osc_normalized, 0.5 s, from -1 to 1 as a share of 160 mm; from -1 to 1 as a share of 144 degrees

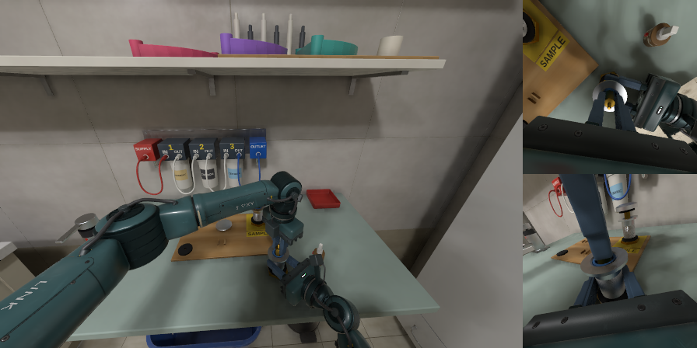R 476 -99 42, 84 51 -18, 52 -85 0, 40. L 473 -104 100, 2 1 -100, -85 -53 -3, 18. Base. Camera 120 -11 521, 89 -10 -45, -11 -99 0

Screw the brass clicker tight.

[0.003, 0.001, 0.001, 0.000, 0.000, 0.000, 0.45, 0.003, 0.001, 0.004, 0.010, 0.012, -0.443, 0.79, 0.000, 0.000, 0.000]
